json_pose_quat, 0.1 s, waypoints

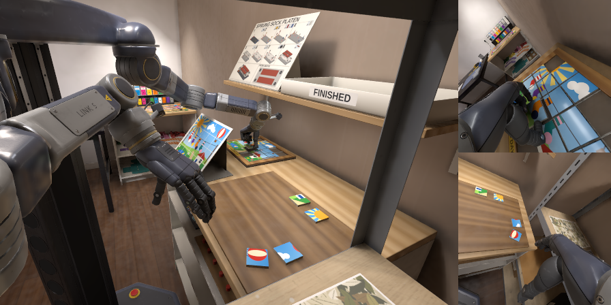R 343 -80 174, 0 0 -100, 100 0 0, 96, tips 15 -12 123, 21 106 124, 4 106 125, -13 107 122, -28 104 102. L 361 655 28, 0 0 -100, 62 -79 0, 28, tips 16 -17 107, 16 -77 108, 6 -44 65, -10 -42 57, -22 -42 52. Base. Camera 535 -444 458, -23 89 -39, 97 26 1
{"right": {"position": [0.343, -0.080, 0.174], "rotation": [0.001, -0.707, -0.707, 0.001], "gripper": 0.096, "thumb": [0.015, -0.012, 0.123], "index": [0.021, 0.106, 0.124], "middle": [0.004, 0.106, 0.125], "ring": [-0.013, 0.107, 0.122], "little": [-0.028, 0.104, 0.102]}, "left": {"position": [0.361, 0.655, 0.028], "rotation": [0.002, -0.946, -0.325, 0.002], "gripper": 0.028, "thumb": [0.016, -0.017, 0.107], "index": [0.016, -0.077, 0.108], "middle": [0.006, -0.044, 0.065], "ring": [-0.010, -0.042, 0.057], "little": [-0.022, -0.042, 0.052]}, "base": [0.000, 0.000, 0.000]}

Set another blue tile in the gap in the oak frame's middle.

{"right": {"position": [0.343, -0.081, 0.174], "rotation": [0.001, -0.707, -0.707, 0.000]}, "left": {"rotation": [0.001, -0.946, -0.324, 0.003], "gripper": 0.013, "thumb": [0.016, -0.022, 0.106], "index": [0.017, -0.072, 0.107], "middle": [0.006, -0.045, 0.065], "little": [-0.021, -0.041, 0.052]}}
